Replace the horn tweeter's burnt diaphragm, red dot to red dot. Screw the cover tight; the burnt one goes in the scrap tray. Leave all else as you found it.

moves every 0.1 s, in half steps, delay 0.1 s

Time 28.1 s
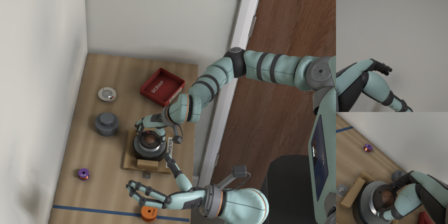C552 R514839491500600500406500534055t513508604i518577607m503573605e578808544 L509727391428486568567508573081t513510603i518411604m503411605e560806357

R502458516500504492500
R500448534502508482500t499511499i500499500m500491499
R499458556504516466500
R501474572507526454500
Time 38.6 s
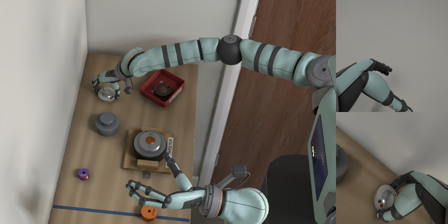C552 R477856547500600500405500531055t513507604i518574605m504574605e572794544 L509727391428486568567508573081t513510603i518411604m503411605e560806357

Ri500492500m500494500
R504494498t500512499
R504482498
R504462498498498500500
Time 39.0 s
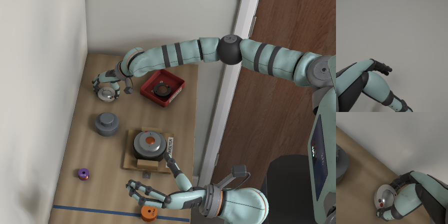C552 R477855547500600500405500531053t513508605i518574605m503574605e572794544 L509727391428486568567508573081t513510603i518411604m503411605e560806357

R506436496490492502500
R510418494482484506500
R516422488472472514500
R522432480462462517500
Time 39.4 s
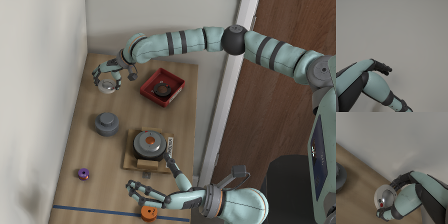C552 R478841545497599490402499522053t513508605i518574605m503574605e575789550 L509727391428486568567508573081t513510603i518411604m503411605e560806357

R526444472464452521500
R528456466472446526500
R531468460484444526500
R533476454494442526500
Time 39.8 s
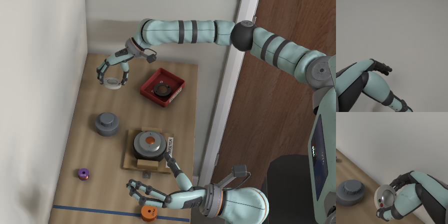C552 R483831538489593466402483487053t513508605i518574605m503574605e583792558 L509727391428486568567508573081t513510603i518411604m503411605e560806357

R533482452502440526500
R533488454506438526500
R533492454506438526500
R533494454506438524500
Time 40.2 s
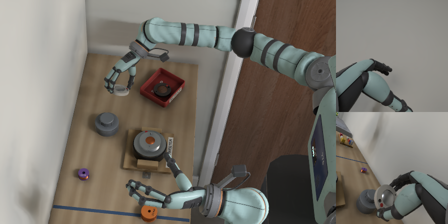C552 R490828528487592463423467445053t513508605i518574605m503574605e585798557 L509727391428486568567508573081t513510603i518411604m503411605e560806357

R533496454508440524500
R531498454508440524500
R531498454508438524500
R533498452508438524500e470492468
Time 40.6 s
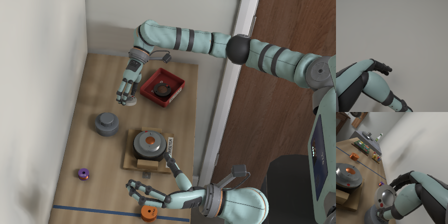C552 R496827519487592462462460416053t513508605i518574605m503574605e581801552 L509727391428486568567508573081t513510603i518411604m503411605e560806357

R535496450508440524500e472488472
R535496450512440522500
R537496449522442516500
R537496443530444508500
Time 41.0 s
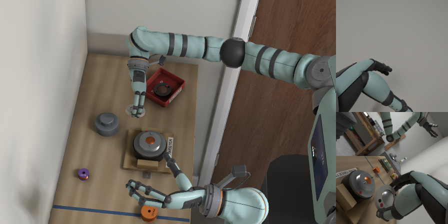C552 R503827508488593465511466407053t513508605i518574605m503574605e576799546 L509727391428486568567508573081t513510603i518411604m503411605e560806357

R537498441538448501500
R537502439542454497500
R535516445538466495500
R531530452528476494500
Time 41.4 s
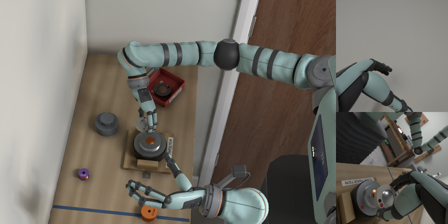C552 R510829496497599490545493411053t513508605i518574605m503574605e569794539 L509727391428486568567508573081t513510603i518411604m503411605e560806357

R520532472516488496500
R510528492506496498500
R504516500
hold
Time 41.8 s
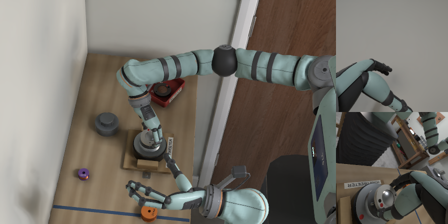C552 R514836491500600501553501415053t513508605i518574605m503574605e567795534 L509727391428486568567508573081t513510603i518411604m503411605e560806357

hold
hold
R504500502498500500500
R504504504496500502500
R502506502
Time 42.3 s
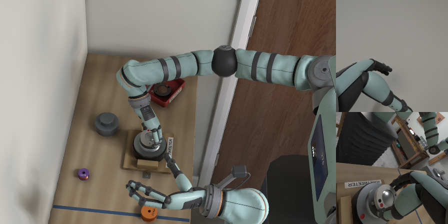C552 R514836491500600500553500415053t513508605i518574605m503574605e567796534 L509727391428486568567508573081t513510603i518411604m503411605e560806357

R502508502
R504508500
R504506500
R502504500
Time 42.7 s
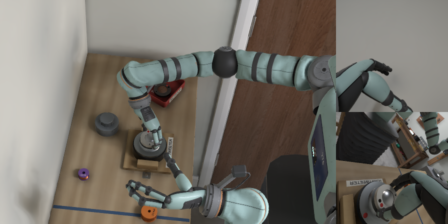C552 R514839492499600499553499415053t513508604i518574605m503574605e567798534 L509727391428486568567508573081t513510603i518411604m503411605e560806357

R502502500
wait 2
Rt500506500i499496500m500497500
Rt501500500i500500501m500499500
R502496500t500499500i500501500m500501500
Rt500499500i500502500m500502500
Rt500498500i500502500m500503500
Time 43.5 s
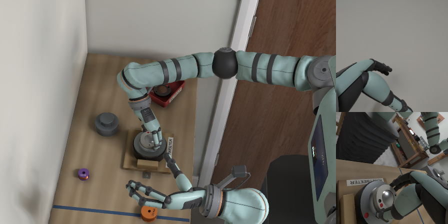C552 R513839492499600499553499415056t514506604i518575606m503574605e568798534 L509727391428486568567508573081t513510603i518411604m503411605e560806357

R504494500t500497500i500503500m500503500
R504482500t500491500i500508500m500508500
R500468502500504500500t500486499i500510499m500512500
R488458510502520506500t499487499i500510499m500511500
